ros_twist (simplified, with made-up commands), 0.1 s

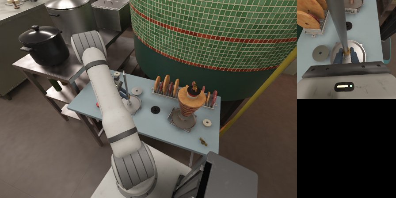R 378 -380 879, -68 -23 -70, -32 95 0, 23. Base. Head -61 50. Camera -39 83 1587, 31 -56 -77, -88 -48 0

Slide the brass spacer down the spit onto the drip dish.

twist: {linear: {x: 0.000, y: 0.000, z: -0.124}, angular: {x: 0.00, y: 0.00, z: 0.00}}
gripper: {position: 0.017}
cmd_vel: {linear: {x: 0.000, y: 0.000}, angular: {z: 0.00}}
head: {pan: 0.00, tilt: 0.00}
